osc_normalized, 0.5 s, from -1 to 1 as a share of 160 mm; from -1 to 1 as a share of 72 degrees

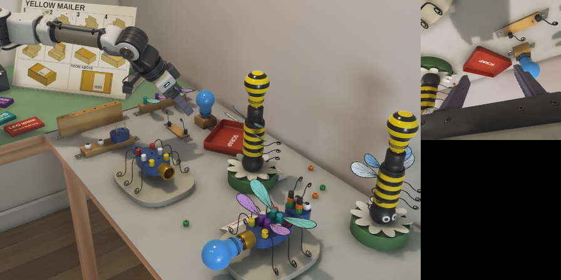R 791 13 900, 54 -13 -83, 23 97 -1, 80. Base. Camera 135 -984 1493, 52 69 -51, 80 -60 0

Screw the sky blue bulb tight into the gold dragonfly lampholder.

[0.496, 0.463, -0.125, -0.069, -0.286, -0.018, -0.45, 0.000, 0.000, 0.000]
